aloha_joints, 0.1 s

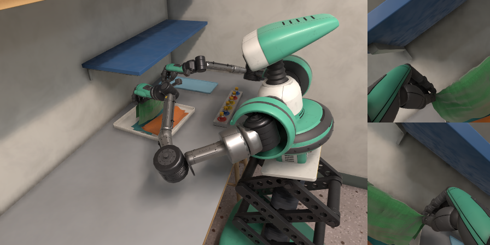R joints 74 48 -53 113 25 -63 56, 659 -138 182, 52 11 -85, 85 6 52, 0, tips 14 40 125, 21 52 126, 4 50 126, -12 48 122, -28 49 109. L joints 81 40 -62 111 19 -67 63, 658 70 182, 53 -12 -84, -84 8 -54, 0, tips 15 -39 125, 23 -51 126, 4 -51 126, -13 -47 121, -28 -49 109. Torso joints 151. Base. Camera -33 888 760, 41 -72 -56, -88 -47 -5
[1.420, 0.694, -1.086, 1.934, 0.333, -1.166, 1.103, 0.00, 0.015, -0.039, 0.125, 0.023, -0.051, 0.126, 0.004, -0.051, 0.126, -0.013, -0.047, 0.121, -0.028, -0.049, 0.109, 1.300, 0.836, -0.922, 1.973, 0.433, -1.101, 0.980, 0.00, 0.014, 0.040, 0.125, 0.021, 0.052, 0.126, 0.004, 0.050, 0.126, -0.012, 0.048, 0.122, -0.028, 0.049, 0.109, 0.151, 0.000, 0.000, 0.000]

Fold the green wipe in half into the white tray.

[1.418, 0.644, -1.095, 1.818, 0.279, -1.078, 1.094, 0.00, 0.017, -0.061, 0.117, 0.020, -0.039, 0.121, 0.004, -0.045, 0.123, -0.013, -0.048, 0.121, -0.027, -0.049, 0.109, 1.317, 0.798, -0.951, 1.862, 0.390, -1.010, 0.969, 0.00, 0.017, 0.061, 0.117, 0.020, 0.040, 0.121, 0.005, 0.043, 0.123, -0.012, 0.047, 0.122, -0.028, 0.049, 0.109, 0.152, 0.000, 0.000, 0.000]
